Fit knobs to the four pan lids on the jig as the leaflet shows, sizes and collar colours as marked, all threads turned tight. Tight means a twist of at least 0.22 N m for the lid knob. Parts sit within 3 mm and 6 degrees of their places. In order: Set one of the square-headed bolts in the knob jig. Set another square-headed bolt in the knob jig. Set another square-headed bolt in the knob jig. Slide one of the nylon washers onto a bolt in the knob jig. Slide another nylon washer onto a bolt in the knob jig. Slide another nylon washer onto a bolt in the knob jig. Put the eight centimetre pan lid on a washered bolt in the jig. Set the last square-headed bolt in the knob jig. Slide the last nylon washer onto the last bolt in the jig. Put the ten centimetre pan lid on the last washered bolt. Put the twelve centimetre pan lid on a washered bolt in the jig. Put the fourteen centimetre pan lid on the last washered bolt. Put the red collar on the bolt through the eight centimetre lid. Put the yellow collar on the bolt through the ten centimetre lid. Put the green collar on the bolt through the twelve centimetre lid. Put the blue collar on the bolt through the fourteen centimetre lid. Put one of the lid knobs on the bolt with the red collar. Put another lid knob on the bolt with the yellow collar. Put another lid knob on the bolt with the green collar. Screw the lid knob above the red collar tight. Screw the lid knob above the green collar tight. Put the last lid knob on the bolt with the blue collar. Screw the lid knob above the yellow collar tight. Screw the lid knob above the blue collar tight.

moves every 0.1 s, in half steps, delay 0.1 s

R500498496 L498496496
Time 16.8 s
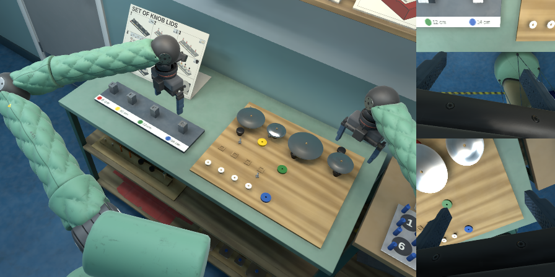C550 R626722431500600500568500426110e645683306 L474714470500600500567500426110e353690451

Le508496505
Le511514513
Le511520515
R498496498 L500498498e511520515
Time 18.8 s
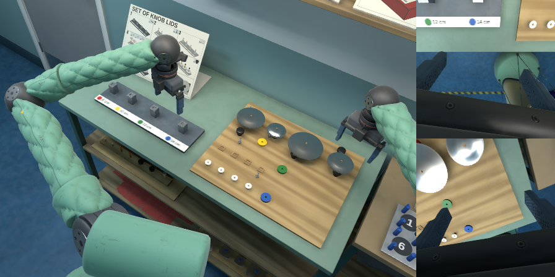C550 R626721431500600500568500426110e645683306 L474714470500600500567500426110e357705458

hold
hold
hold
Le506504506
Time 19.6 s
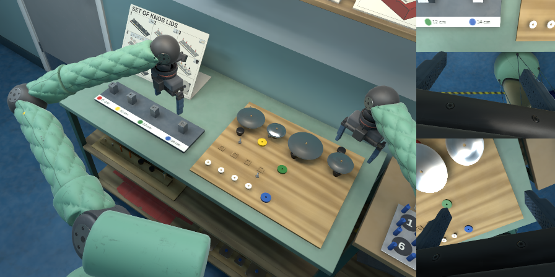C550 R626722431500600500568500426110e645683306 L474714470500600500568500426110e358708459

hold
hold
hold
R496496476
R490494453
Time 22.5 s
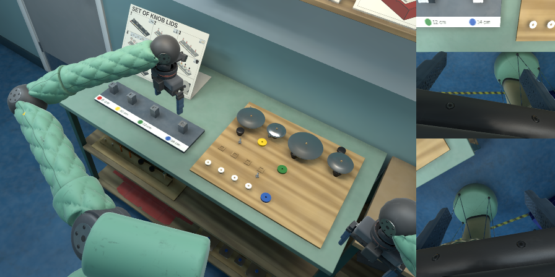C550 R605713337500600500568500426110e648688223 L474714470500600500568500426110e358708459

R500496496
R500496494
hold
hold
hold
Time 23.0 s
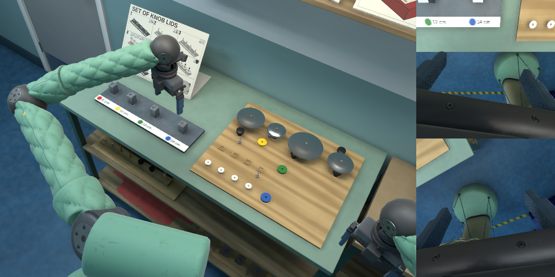C550 R605713337500600500568500426110e647688222 L474714470500600500568500426110e358708459

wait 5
L498496498
L498496498500498498500
hold
L498496498
L498496498502498500500
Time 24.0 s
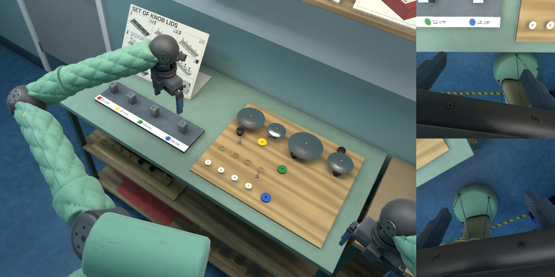C550 R605713337500600500568500426110e647688222 L473714470501600500568499427110e358709459

hold
L498496498500498498500
L498496500
L498496500500498498500
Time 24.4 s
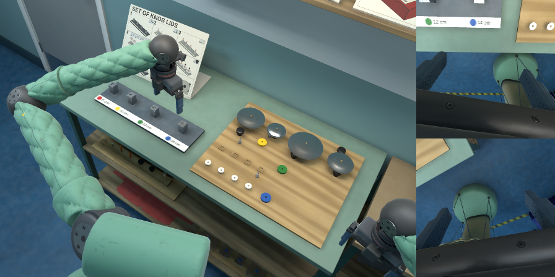C550 R605713337500600500568500426110e647688222 L473714470501600500569499428110e358709459

L500496500500496498500
L498496498500496498500
L498496498500498498500
L498496500500498496500
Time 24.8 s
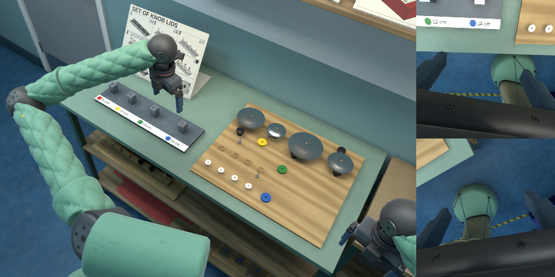C550 R605713337500600500568500426110e647688222 L473714471503600500571498429110e357710458

L498498500500496496500
L498498500
L498496500500496498500
L498496500500496498500
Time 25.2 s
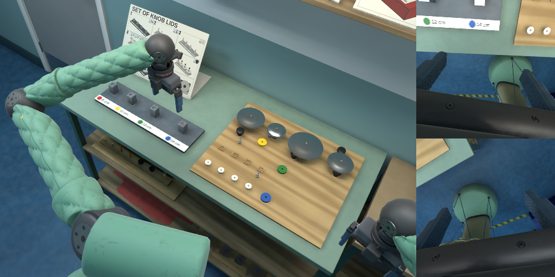C550 R605713337500600500568500426110e647688222 L472714471505600500572497431110e356711458

L498496500500496496500
L500496500500496496500
L500498500500496496500
L500498500500496496500
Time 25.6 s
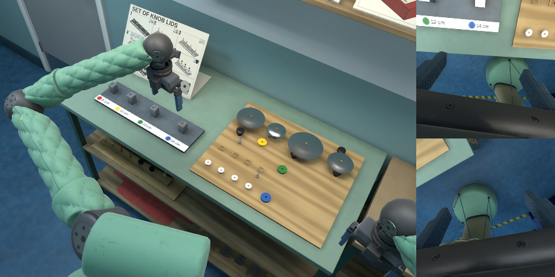C550 R605713337500600500568500426110e647688222 L472714472507600500574495433110e355712457

L500498500500496496500
L500496500500496496500
L500498500500496496500
L500498500500496496500
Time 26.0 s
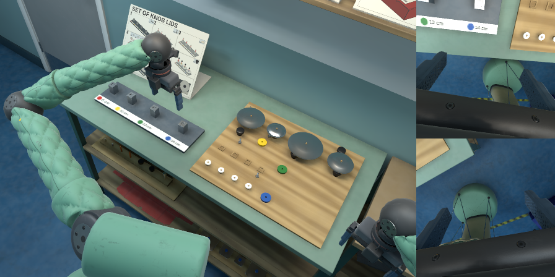C550 R605713337500600500568500426110e647688222 L472714473510599500576493435110e354713457

L500498500498496496500
L500496500498496496500
L502498498500496496500
L504498498500496496500
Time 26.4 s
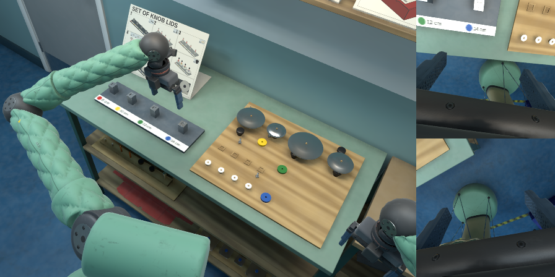C550 R605713337500600500568500426110e647688222 L472714473513599500577490437110e354715456

L504498498500496494500
L504498500498496494500e500502500
L504498500498498494500e502502502
L506498500498498496500e504500502
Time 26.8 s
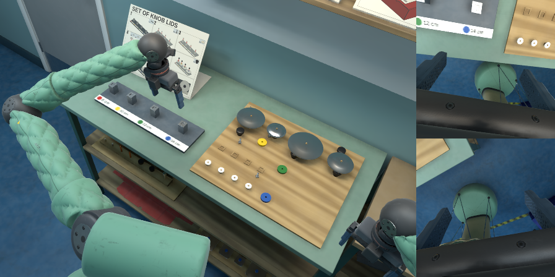C550 R605713337500600500568500426110e647688222 L473714474517599500579487440110e353716455

L506498498500496496500e504498502
L508496499500496494500e502498502
L508496499498496494500e502498502
R498498496 L508498499498496494500e502498502
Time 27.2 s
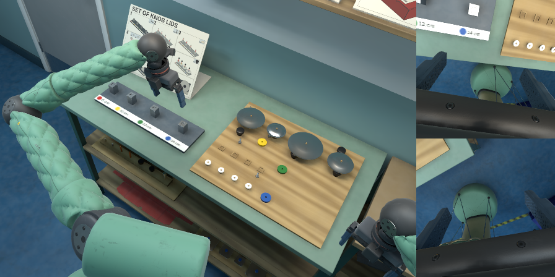C550 R605713337500600500568500426110e647688222 L475715474520598500580483442110e352717455

Re502500506 L508498499e517528515
L510498497498498494500
L514496497498498494500
L522496498499498492500e526534522
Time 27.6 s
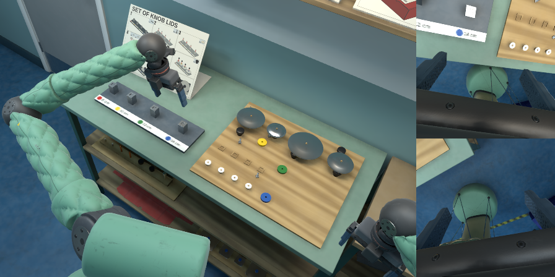C550 R605713337500600500568500426110e647688222 L475715475523597500580481444110e352718455

L528496496499496490500e530528522
L535496495497496490500e534530527
L539498495497496488500e534528525
L545494494497498488500e538526529
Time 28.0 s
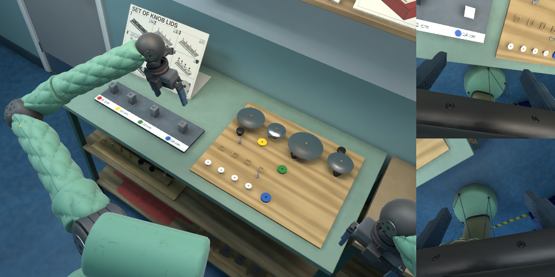C550 R604713337500600500568500426110e647688222 L476715475525597499581479445110e353721456

L547494492497498486500e538524527
L551494492497498486500e536518527
L551490492e538510529
L549490490499498488500e534506525
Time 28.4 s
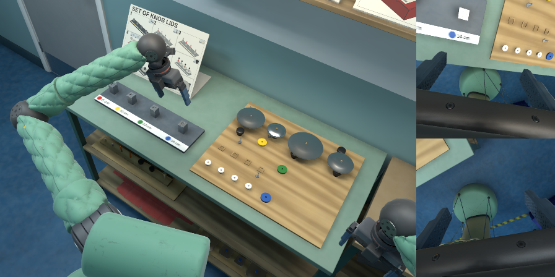C550 R605713337500600500568500426110e647688222 L479715475529596499581475446110e356724458

L547486490499498488500e532498523
L543484489499498490500e526494520
L537488491499498490500e527500518
L529490490e525506518
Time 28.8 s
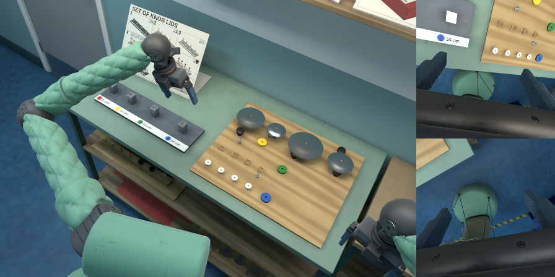C550 R605713337500600500568500426110e647688222 L486713474534594498580470447110e360725460

L523490492500500494500e523510516
L521492494e527512518
L518494495500500496500e531516519
L518492495e529514518
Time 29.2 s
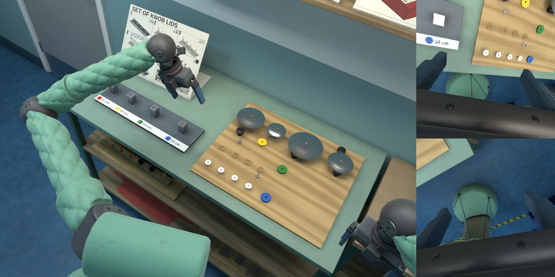C550 R604713337500600500568500426110e647688222 L492712473538593498579467448110e363724463

L520494496502502498500e529510518
L521496494502504500500e534510521
L521500490502504502500e534508521
L525502486500506502500e534504521
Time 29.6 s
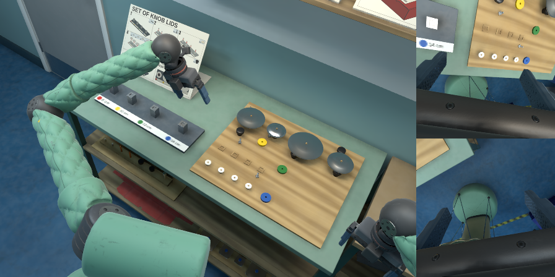C550 R605713337500600500568500426110e647688222 L496712473538592498578467447110e367725466

L528504480500510502500e536506521
L528508476500512504500e540508523
L528508474500512504500e538500521
L526510472500512506500e538500521
